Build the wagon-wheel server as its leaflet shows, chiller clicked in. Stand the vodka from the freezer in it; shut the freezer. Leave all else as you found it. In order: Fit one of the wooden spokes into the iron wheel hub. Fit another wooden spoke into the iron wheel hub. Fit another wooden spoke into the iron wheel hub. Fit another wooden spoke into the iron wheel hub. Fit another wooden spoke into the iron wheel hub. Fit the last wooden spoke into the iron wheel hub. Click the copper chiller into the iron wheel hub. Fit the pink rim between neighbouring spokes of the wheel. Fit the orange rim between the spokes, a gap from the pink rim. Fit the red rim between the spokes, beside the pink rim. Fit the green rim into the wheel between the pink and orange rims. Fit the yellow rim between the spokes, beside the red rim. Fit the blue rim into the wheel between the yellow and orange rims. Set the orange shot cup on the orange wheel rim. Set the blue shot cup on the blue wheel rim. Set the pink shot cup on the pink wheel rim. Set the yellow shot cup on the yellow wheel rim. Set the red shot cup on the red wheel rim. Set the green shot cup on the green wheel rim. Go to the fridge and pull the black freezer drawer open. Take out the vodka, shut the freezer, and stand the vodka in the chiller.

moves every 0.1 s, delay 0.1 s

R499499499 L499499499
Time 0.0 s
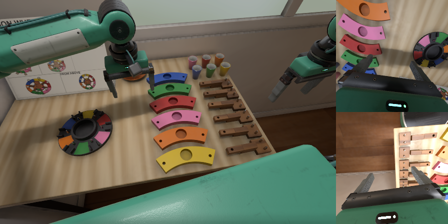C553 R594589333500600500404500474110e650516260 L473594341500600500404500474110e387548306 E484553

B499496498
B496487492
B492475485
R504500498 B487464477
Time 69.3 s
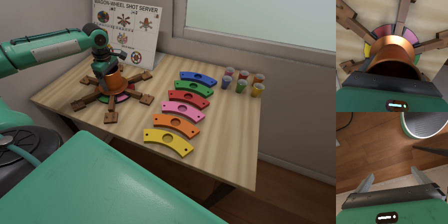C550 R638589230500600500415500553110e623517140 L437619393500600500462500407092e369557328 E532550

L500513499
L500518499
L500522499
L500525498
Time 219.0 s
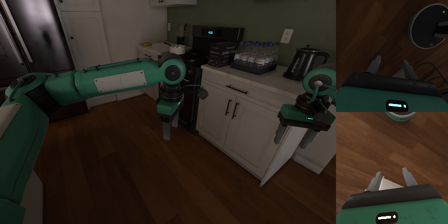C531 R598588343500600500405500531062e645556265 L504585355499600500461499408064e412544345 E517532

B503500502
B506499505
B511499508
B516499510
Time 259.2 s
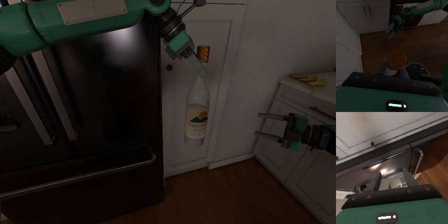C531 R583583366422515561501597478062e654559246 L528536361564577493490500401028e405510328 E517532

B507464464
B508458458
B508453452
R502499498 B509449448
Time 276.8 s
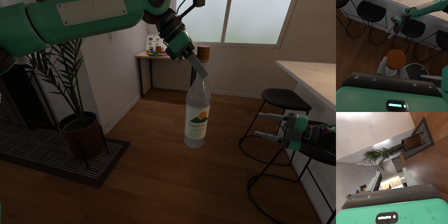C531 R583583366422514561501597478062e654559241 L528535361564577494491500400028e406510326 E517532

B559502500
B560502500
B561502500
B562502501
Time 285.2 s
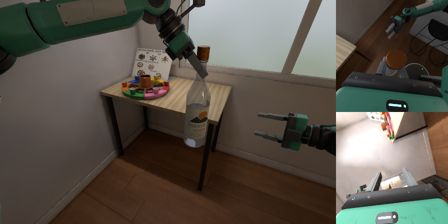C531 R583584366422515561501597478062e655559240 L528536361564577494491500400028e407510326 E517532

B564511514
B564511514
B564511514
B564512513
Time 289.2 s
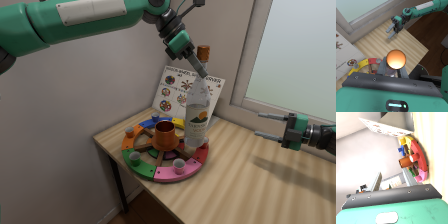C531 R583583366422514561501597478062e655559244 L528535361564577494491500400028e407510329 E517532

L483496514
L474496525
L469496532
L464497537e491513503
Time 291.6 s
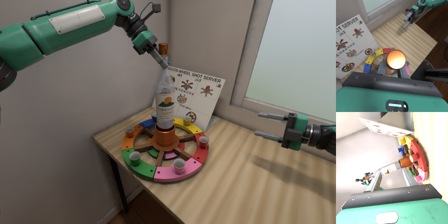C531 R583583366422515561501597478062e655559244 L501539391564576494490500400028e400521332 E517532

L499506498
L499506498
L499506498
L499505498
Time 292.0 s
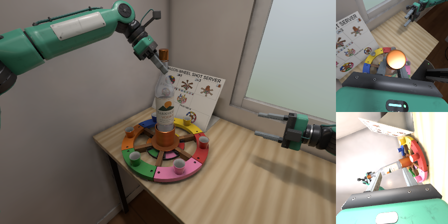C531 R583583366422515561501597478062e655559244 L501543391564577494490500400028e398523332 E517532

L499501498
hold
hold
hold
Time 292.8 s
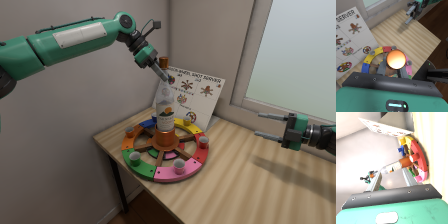C531 R583583366422515561501597478062e655559244 L501551391565576494491500400028e396525332 E517532

L499518498e499509503
L499511498e501506503
L499507498e502504503
L499505498
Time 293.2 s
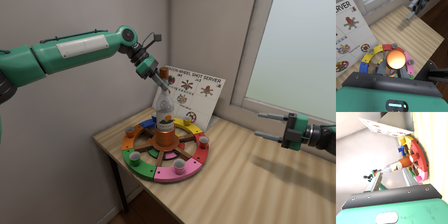C531 R583583366422515561501597478062e655559244 L501559391564576494490500400028e395529333 E517532

L499501498
hold
hold
L500502499500500500540
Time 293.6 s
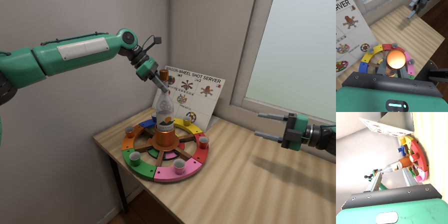C531 R583583366422514561501597478062e655559244 L501561391564576494490500400028e394530333 E517532

L500502499500500500540
L499501499500500500532
hold
L498498499
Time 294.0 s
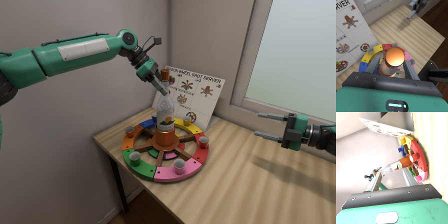C531 R583583366422514561501597478062e655559245 L501561391564576494491500400070e395530333 E517532

L493492499
L486483499
L477474498
L470468494
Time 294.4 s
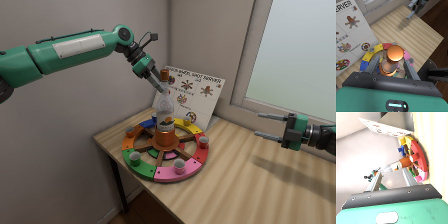C531 R583584366422514561501597478062e655559245 L497557391564576494490500400070e393529332 E517532

L466473480e478494482
L465481467
L469488461
L474493464
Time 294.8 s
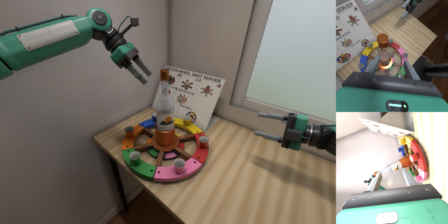C531 R583583366422514561501597478062e655559245 L482546382565576494491500400070e382528324 E517532

L481496472
L488497481
L495498490
hold
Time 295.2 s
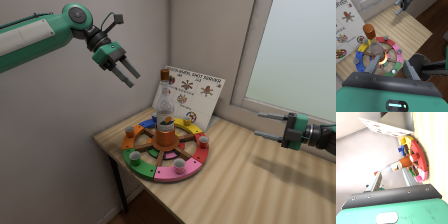C531 R583583366422515561501597478062e656559245 L475545372565576494491500400070e372531317 E517532

hold
hold
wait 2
L499500499
hold
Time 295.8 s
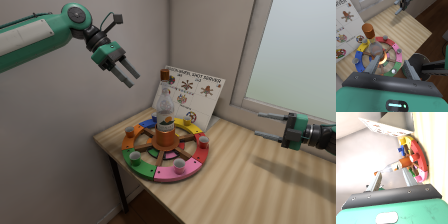C531 R583583366422515561501597478062e655559245 L475545372564576494491500400070e372531316 E517532

hold
L500499499
hold
hold
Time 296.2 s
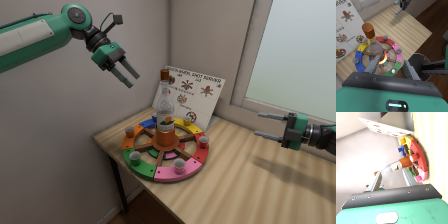C531 R583583366422515561501597478062e655559245 L475545372564576494491500400070e372531316 E517532

hold
hold
hold
hold
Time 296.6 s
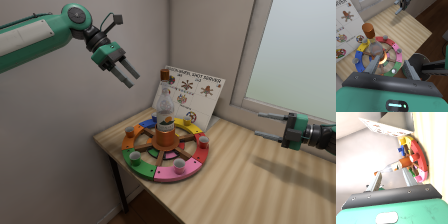C531 R583583366422515561501597478062e655559245 L475545372564576494491500400070e372531316 E517532

done
